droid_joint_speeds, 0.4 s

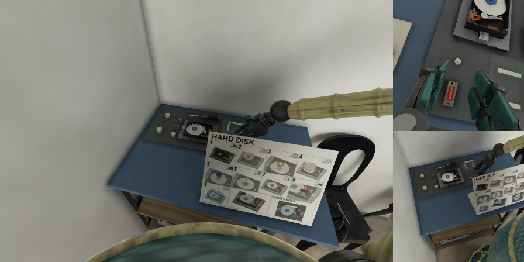R joints 128 63 27 118 117 28 -40, 656 -294 85, 23 51 -83, 91 -40 0, 44. Torso joints 672. Base. Head -8 46. Camera 130 -12 702, 69 -9 -72, -13 -99 0

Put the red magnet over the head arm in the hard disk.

[-0.02, 0.03, 0.02, -0.01, 0.03, 0.04, -0.07, 0.61, 0.000, 0.000, 0.000, 0.000, 0.00, 0.00]
